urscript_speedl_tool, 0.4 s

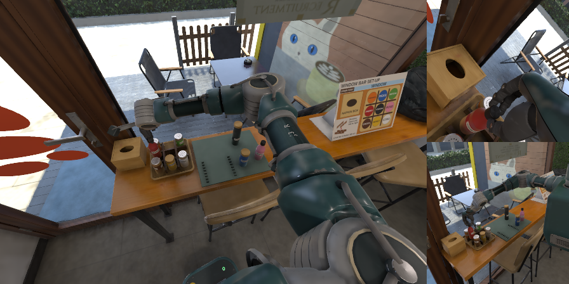R -262 497 434, 0 100 0, -57 0 82, 13, tips 15 32 124, 24 62 126, 5 58 124, -10 43 56, -22 42 51. Base. Head -25 50. Camera 1606, 0 77 64, 100 0 0

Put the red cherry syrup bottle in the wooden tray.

speedl(in_tool([-0.003, -0.003, 0.052, -0.12, -0.01, 0.00]), a=5)
rq_move(255)
set_thumb([0.001, -0.010, 0.003])
set_index([0.001, 0.009, 0.003])
set_middle([0.000, 0.006, 0.003])
set_ring([0.000, 0.000, 0.000])
set_little([0.000, 0.000, 0.000])
set_base([0.000, 0.000, 0.000])
set_head([0.00, 0.00])
